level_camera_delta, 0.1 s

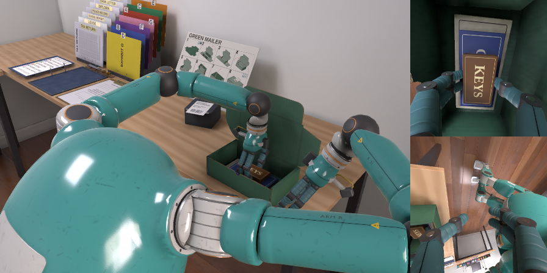R 196 577 666, -54 84 2, -44 -26 -86, 36, tips 0 -27 146, 12 26 146, -12 26 146. L 152 687 950, 0 100 1, 68 -1 73, 50, tips 0 34 145, 12 -33 147, -12 -33 146. Base. Camera 1487, 0 51 86, 100 0 0

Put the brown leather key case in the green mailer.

R525474545516508511500t500500500i500499500m500500500 L500476500500500500501t500501500i500498500m500498500
